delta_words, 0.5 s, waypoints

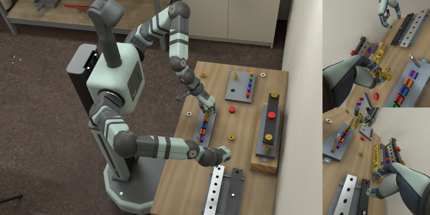R 79 1303 719, -1 100 0, 72 0 70, 36, tips 13 15 105, 20 63 105, 5 64 106, -9 34 55. L 44 1280 954, 0 100 -1, -85 0 52, 14, tips 13 -26 104, 20 -52 105, 5 -52 105, -8 -36 46. Base. Camera 1461, -10 78 61, 99 13 0

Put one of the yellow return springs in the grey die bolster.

R right 0 close 1t500500500i500500500m500500500r500500500 L left 47 up 20 near 78 tipaway 0 close 14t501492498i499504499m500504498r500500501 B500500500
